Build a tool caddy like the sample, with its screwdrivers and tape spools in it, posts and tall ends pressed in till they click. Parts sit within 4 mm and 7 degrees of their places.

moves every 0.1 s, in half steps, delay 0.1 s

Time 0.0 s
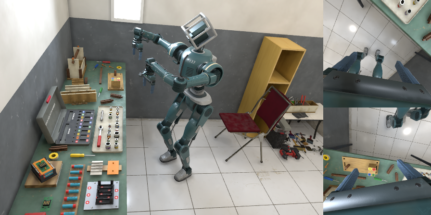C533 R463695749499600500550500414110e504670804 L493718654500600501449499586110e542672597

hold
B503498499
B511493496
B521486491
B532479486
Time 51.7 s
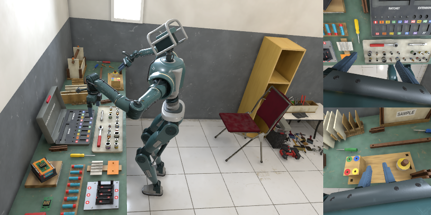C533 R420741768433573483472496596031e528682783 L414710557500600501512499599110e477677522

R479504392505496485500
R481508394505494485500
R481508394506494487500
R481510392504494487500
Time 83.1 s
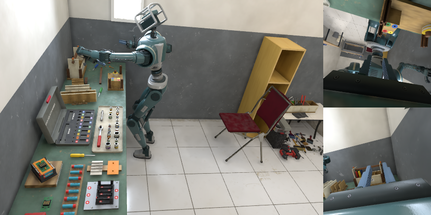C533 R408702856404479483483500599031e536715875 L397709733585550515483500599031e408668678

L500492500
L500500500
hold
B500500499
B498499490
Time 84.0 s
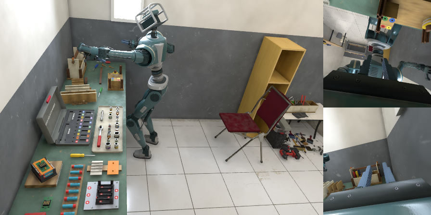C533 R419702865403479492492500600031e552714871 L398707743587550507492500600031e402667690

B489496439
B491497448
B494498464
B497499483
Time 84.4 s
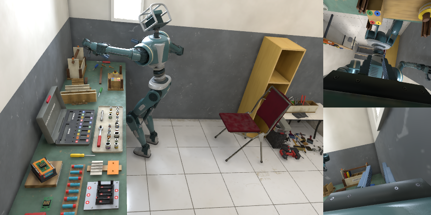C533 R442702877403479508509500600031e572714862 L400707761586550492509500600031e396667706

hold
hold
hold
hold
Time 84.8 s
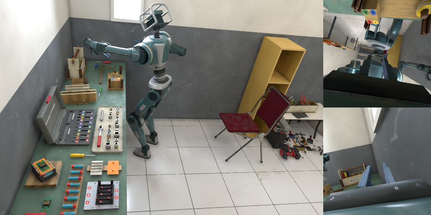C533 R444702878403479510510500599031e572714862 L401708762586550491511500599031e396667707

hold
L496496501500506502506e503474516
L492494499503512504500e506452531
L484498501503522508500e511434559
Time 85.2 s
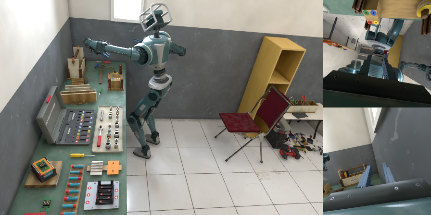C533 R444702878403479510510500599031e572714862 L400707762585551488515499599037e397662710

L475506498504530511500e518430576
L467510500505536515500e521440586
L465514500505538515500e520464578
L462520501504538513500e516486568
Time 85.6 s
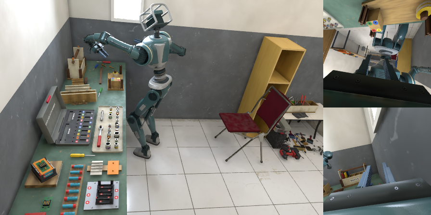C533 R444702878403479510510500599031e572715862 L394709762575559470538499593037e400651726

L458526502506538513500e510502557
L454532504506538513500
L450534505504536513500
L448538505505536515500e494538525
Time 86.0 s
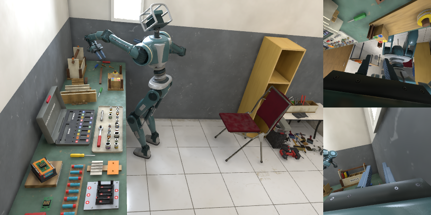C533 R444702878403479510510500599031e572715862 L384715763559567455561500579037e402654737

L448542507507538515500e491544516
L446544506506536513500e495542517
L444546506504536513500e501536526
L445550508505538515500e502532522
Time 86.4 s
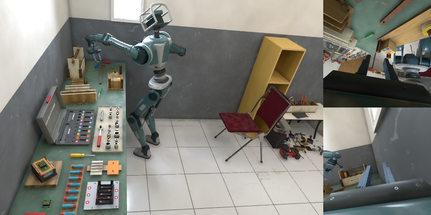C533 R444702878403479510510500599031e572714862 L373724764538574445579504561037e401663741

L447552510505538515500e501532516
L448552507506536513500
L448554507506536513500
L450554507507536515500e496528501
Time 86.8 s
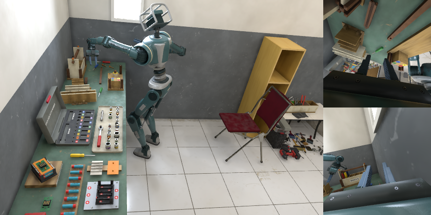C533 R444702878403479510510500599031e572714862 L362735766515579441592510538037e401669744

Re500502500 L453556508505538515500e494532491
L456556506504538513500e492530489
L458558505506536513500e493526481
L464564504506536513500e490528479
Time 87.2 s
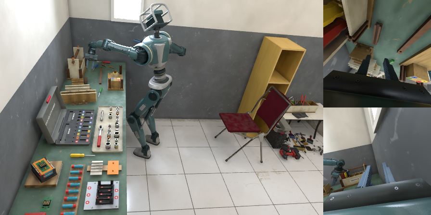C533 R444702878403479510510500599031e572714862 L353747767492582443597519513037e400676742

L469566506506534513500e492534479
L478560502504524509500e496532489
L488546500503512506500e499528494
L496526499
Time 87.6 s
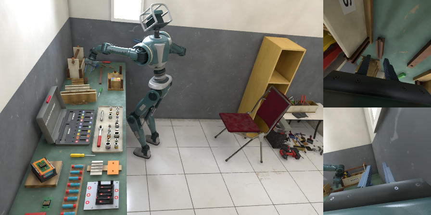C533 R444702878403479510510500599031e572714862 L348759768476582448597526496037e399682740

hold
hold
hold
L497512496
L497528492
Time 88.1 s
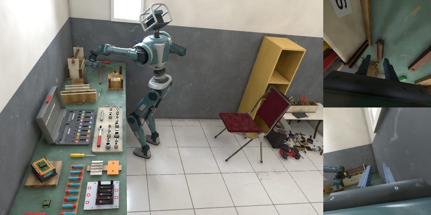C533 R444702878403479510510500599031e572714862 L348761768476582449597526496037e399684740

L496540489
L494544487e504538499
L494542489e506538499
L496536491
